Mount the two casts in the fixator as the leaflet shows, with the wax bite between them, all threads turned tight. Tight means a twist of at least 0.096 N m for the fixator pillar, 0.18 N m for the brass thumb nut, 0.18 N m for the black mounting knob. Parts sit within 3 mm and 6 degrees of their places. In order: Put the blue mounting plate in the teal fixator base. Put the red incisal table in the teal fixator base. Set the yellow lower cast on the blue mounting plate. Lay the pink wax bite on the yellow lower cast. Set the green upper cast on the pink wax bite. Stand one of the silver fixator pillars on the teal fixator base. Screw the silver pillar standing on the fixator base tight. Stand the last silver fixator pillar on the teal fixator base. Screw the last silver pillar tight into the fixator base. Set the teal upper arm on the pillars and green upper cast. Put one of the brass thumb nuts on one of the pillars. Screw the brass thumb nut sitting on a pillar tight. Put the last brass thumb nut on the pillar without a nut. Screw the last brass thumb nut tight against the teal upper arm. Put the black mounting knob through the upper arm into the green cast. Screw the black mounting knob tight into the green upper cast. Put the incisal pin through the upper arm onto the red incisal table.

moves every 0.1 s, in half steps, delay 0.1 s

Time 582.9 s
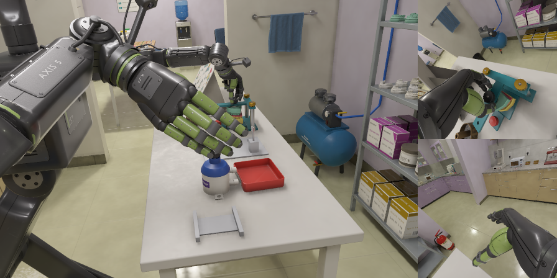C524 R497541362571564529538500408096t515488623i521606624m504606625r487607622l472604602e427538305 L514596558498600501454500411034t515478625i525430626m506429625r490460566l479461559e428549554

Lt499500500i500506500m500505500
L495500504i500501500m500506500
Lt500492498i499503499m500503499
Lt501483496i499506498m500504498r500499498l500500498
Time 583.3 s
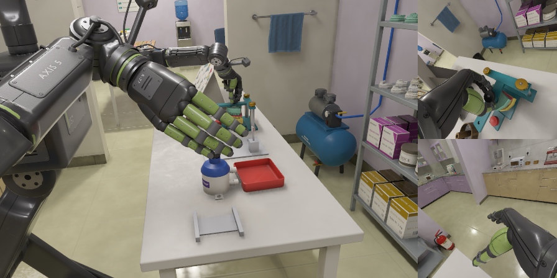C524 R497541361571564529538500408096t515488623i521606624m504606625r487607622l472604602e427538305 L514596558498600501454500411027t516476625i524435626m506434626r490460566l479461559e428549554

Lt501476493i498509497m500507496r500500497
L496498501m499508496r500500497l501500497
Li498511497m499510496r500500497
Lr500500497l501499498
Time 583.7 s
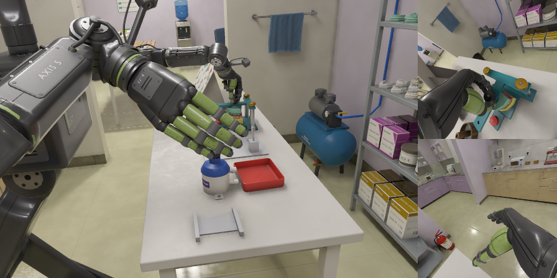C524 R497541361571564529538500408096t515488623i521606624m504606625r487607622l472604602e427538305 L514596558498600501453500411024t516473624i524435625m506434625r490460563l479461557e428549554

Lr500500497l500500498
hold
Lt500479494r500499497l500500498
hold
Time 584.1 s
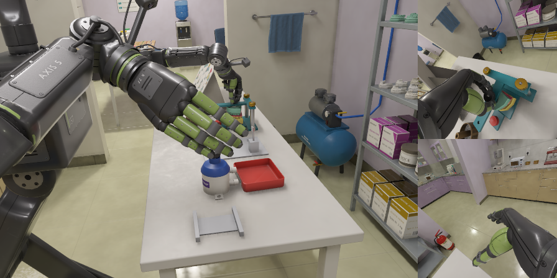C524 R497541361571564529538500408096t515488623i521606624m504606625r487607622l472604602e427538305 L514596558498600501453500411023t516473624i524436626m506434625r490460560l479460554e428549554

hold
L495498504500514500500r500499498l500499498
L495498504500526500500
L495498504500530500500
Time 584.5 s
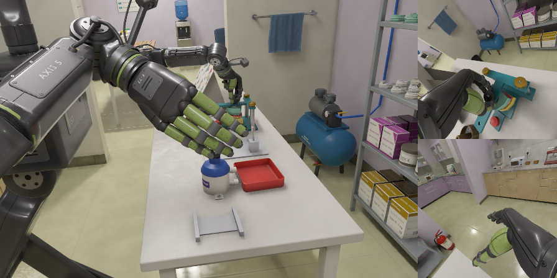C524 R497541361571564529538500408096t515488623i521606624m504606625r487607622l472604602e427538305 L514596558498600501447500415023t517473624i524436626m506434625r490459557l478459552e427549555

L497498503500530500500t498479494m500509497r499499499l500499499
L497498503500520500500
hold
hold
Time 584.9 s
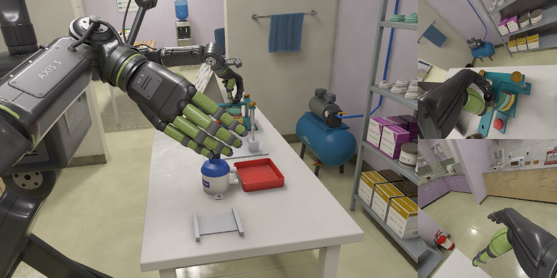C524 R496541361571564529538500408096t515488623i521606624m504606625r487607622l472604602e427538305 L514596558498600501434499425023t517473625i524436626m506434625r490458556l478458551e423549557

L495498504500514500500
L495498504500526500500
L497498505500532500500
L497498505500530500500
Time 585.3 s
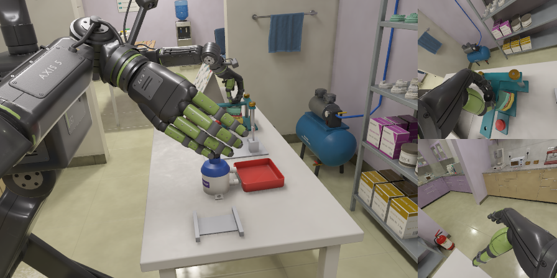C524 R497541361571564529538500408096t515488623i521606624m504606625r487607622l472604602e427538305 L513596557498600501425499434023t517473625i524436626m506434625r490458556l478458551e421549558

L497498505502518499500
hold
Lt497479494r500499500
hold
L498498504500498500500
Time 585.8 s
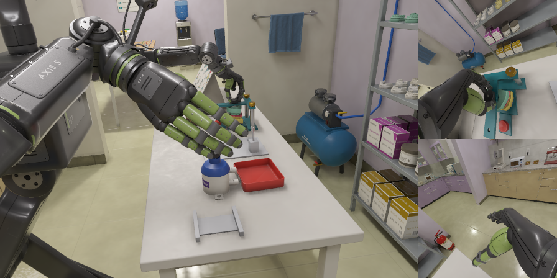C524 R497541361571564529538500408096t515488623i521606624m504606625r487607622l472604602e427538305 L513596558498600501418499443023t517474625i524436626m506434625r490457556l478458551e418549559

L497498505500486500500
L497498505500474500500e515496493
L497498505500468500500
L495498504500466500500
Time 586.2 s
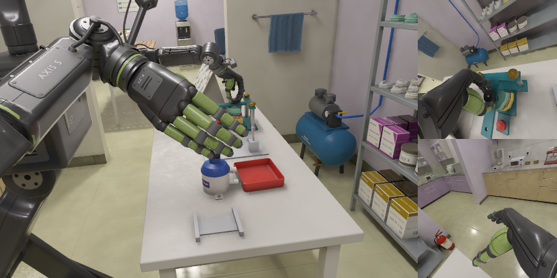C524 R497541361571564529538500408096t515488623i521606624m504606625r487607622l472604602e427538305 L514596557498600501425499433023t515474625i524436626m506434625r490457556l478458551e420549559

L495498504500466500500
L495498507500466500500
L494498505502466499500
L494498505503466500500t503479493i498509497m500510496
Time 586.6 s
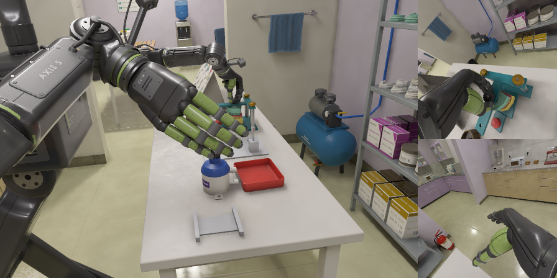C524 R497541361571564529538500408096t515488623i521606624m504606625r487607622l472604602e427538305 L514596557499600500444500417024t513473624i524436625m506433626r490457556l478458551e425549556

L494498505501464502500
L494498505500468500500e526492484
L494498502500480500500e515492490
L494498502
